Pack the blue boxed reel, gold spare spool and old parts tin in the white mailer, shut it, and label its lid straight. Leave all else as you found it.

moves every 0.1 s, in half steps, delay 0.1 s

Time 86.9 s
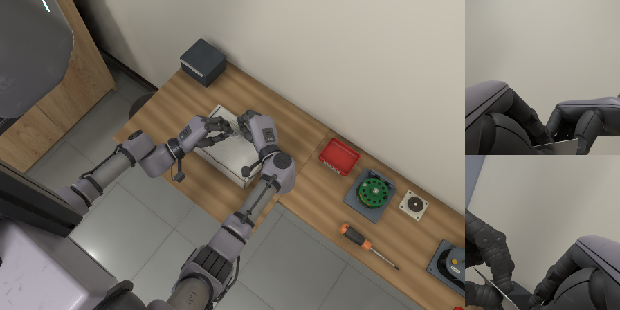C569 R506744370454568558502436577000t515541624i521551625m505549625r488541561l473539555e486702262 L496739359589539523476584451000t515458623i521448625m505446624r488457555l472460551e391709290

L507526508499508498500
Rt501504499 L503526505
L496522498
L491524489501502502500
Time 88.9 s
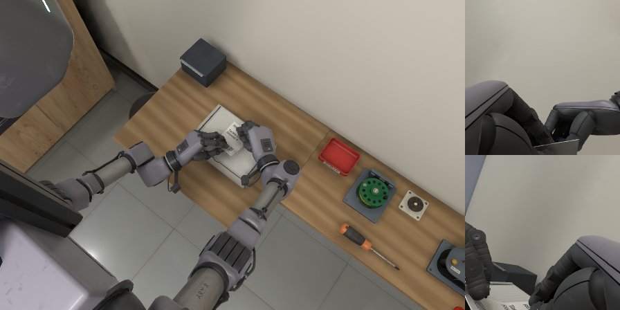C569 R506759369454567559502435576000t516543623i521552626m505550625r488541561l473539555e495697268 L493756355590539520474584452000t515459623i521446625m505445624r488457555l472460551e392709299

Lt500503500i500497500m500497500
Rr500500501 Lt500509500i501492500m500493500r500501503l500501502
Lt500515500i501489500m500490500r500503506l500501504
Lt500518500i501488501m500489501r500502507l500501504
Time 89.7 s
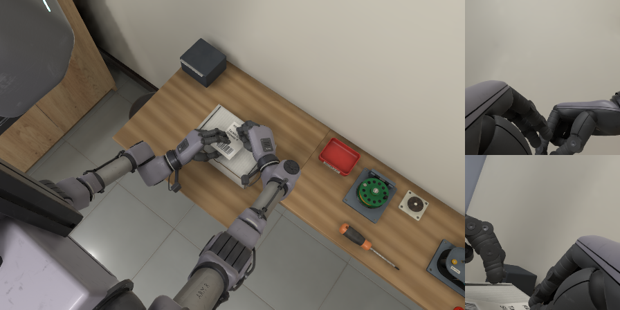C569 R506759369454567559502435576000t516542623i521551626m505549625r488541562l473539556e495697268 L493755355590538520474584453032t514479623i522432626m505431625r489460564l473462558e392709299

R493492492 Lt502505501
R485492481 Lt502503501
R479498475t501507498i500496498m500499498 Lt501503501
R484512479t501509498i500495498r500500499l500500499 L500502496t501502501
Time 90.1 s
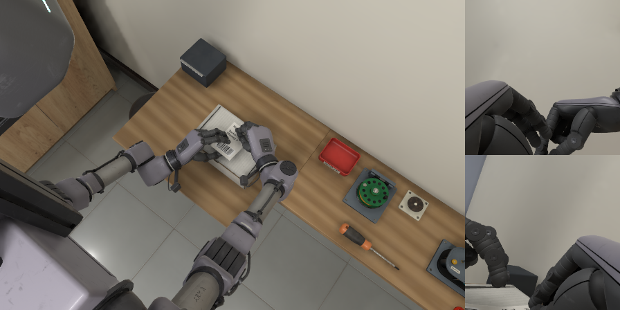C569 R505758367455568558502436577000t515541624i521551626m505547625r488541562l473539556e491700264 L493755355590539520474584453034t516479624i522431626m505431625r489460566l473462559e392709299

R495518491t501510497m500498498 L501500497t500502501
R503514501t501510496i499493497m500497498r500500498l500500498 L502496503t500501501
Rt500504498i499494498m500496499r500500499l500500499 L502492503
R499512498 L503490505t500499500
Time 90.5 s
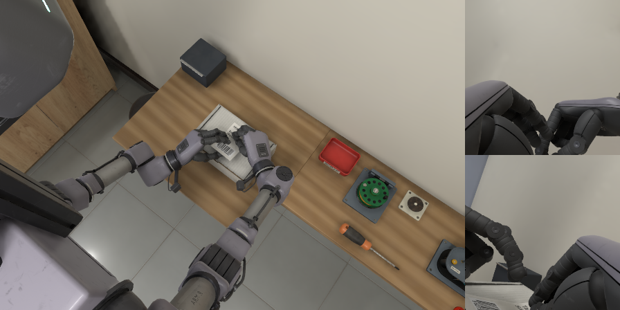C569 R503759365454567559503435576000t515543623i521552626m505549624r488541560l473539555e490701262 L493755355590539520474584452034t516480625i522431626m505431625r489460566l473462559e392709298

Rr500500501l500500501 L502492503t499498500
L496494498t499497500
L491496489t498497500
L486500483t498497499
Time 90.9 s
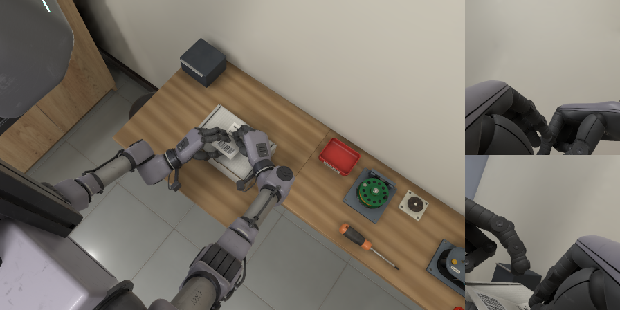C569 R503759365454567559502435576000t515542623i521552626m505549624r488541560l473539555e490701262 L493754355590539520474584452034t516479625i522431626m505431625r489460566l473462559e391709297

L480502481t500497499
L478502478
L479502475t504498499
L479502475
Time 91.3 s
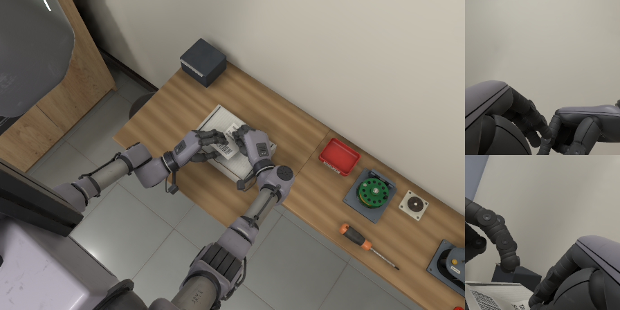C569 R503759366454567559502435576000t515542623i521551626m505549624r488541561l473539555e490701262 L491753353590538520475584453030t512476625i522431626m505431625r489460566l473462559e389709294

L485500481t501500500
L487500485
L487500485
hold
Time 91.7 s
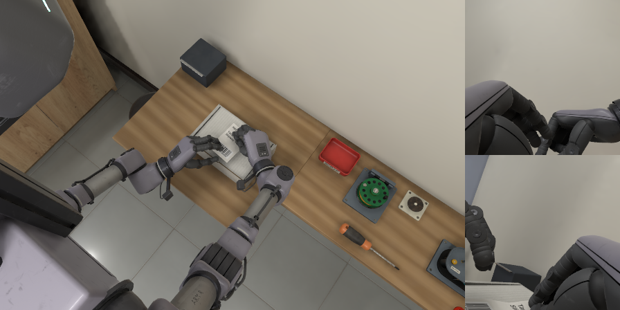C569 R503759366454567559502435576000t515543623i521552626m505550625r488541561l473539555e490701262 L488753349590539520474584452029t515475624i522431626m505431625r489460566l473462559e386709290

hold
L500500500
hold
hold
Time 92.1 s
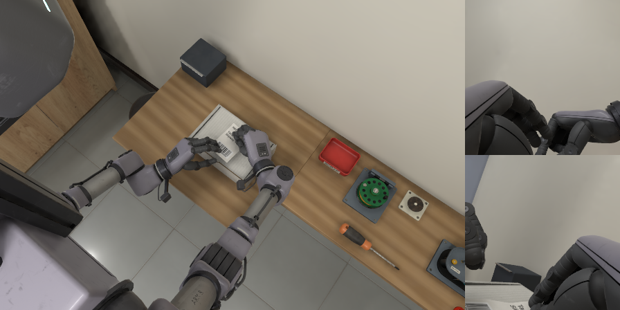C569 R503759366454567559502435576000t515543623i521552626m505550625r488541561l473539555e490701262 L487753347590539520474584452030t515475624i522431626m505431625r489460566l473462559e385709289

hold
R499500494 L478488501
R499490494497498499500 L456474504t500502500i500499500m500498500
R506490506 L440460511496500505500t500505500i500495500m500495500
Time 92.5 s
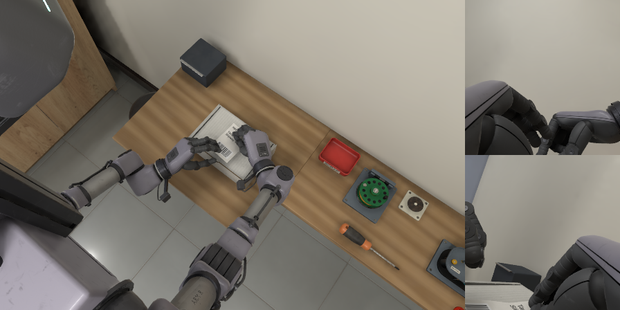C569 R504759365455567558502435576000t515542623i521551626m505549625r488541561l473539555e490701262 L485752348590539520474584453030t515475624i522431626m505431625r489460566l473462559e383709288

R516496521t501507498m500499499 L439446523491500508500t500509500i501492500m500492500
R515508519t501508498m500498499 L445436536485500511500t500510500i501490500m500490500
R506516506t501509497i500494497m500498498r500500499l500500499 L449434540483500514500t500511500i501489500m500489500
R498506497t501510497m500497498 L451434539483500514500t500511500i501489500m500489500
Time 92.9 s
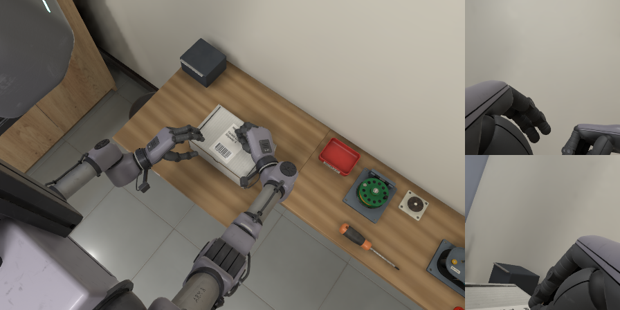C569 R505759368454568558501436576000t515542624i521551626m505548625r488541561l473539555e493699265 L473742352588545516469579447046t515483624i523423626m505423625r489460566l473462559e369707282

R496492493t501505498i500494498m500496499 L454434540484498512500t500512500i501489500m500489500
R479492475 L460444534485498511500t500512500i501489500m500489500
R462498453t501506498i500495498m500498499r500500501l500500501 L467456528489498509500t500511500i501489500m500489500
R464510456t501508498i500495498 L481476515492498507500t500511500i501490500m500489500
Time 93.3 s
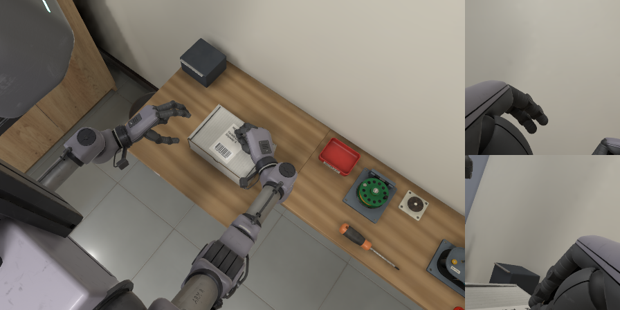C569 R505758367454568558501436577000t515542624i521551626m505548625r488541560l473539554e490701262 L463730359584553511463570439071t515496624i524410626m505410625r489460566l473462559e363705278

R484518479t501509497i500494498m500498498r500499500l500500501 L494492506t500510499i501491499m500489500
R502504499t501510497m500497498r500500499l500500499 Lt500507499i501494499
R501492497t501505498i499494498m500496499
R488490486i500495498m500498499r500500501l500500499
